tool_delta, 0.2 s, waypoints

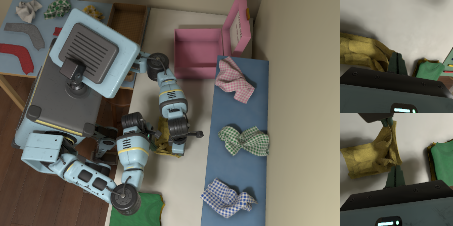R -83 1472 551, 36 92 -18, -14 -14 -98, 2. L 37 1471 530, 8 99 -15, -15 -14 -98, 2. Base. Camera 2399, -1 90 44, 100 1 0

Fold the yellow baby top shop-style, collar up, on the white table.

R503486494500500500499 L501486494499500500498 B500500500
